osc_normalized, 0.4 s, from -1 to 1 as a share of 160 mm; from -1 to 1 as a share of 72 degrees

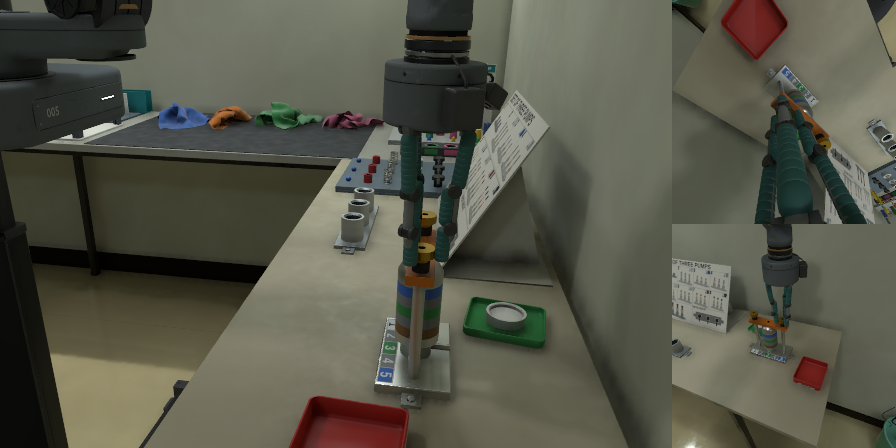R 650 -109 182, -1 0 -100, -100 3 1, 28. Base. Camera 658 -694 429, -17 92 -36, 98 18 1

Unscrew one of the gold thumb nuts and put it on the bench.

[0.000, 0.000, 0.002, 0.004, -0.003, 0.714, 0.69, 0.000, 0.000, 0.000]
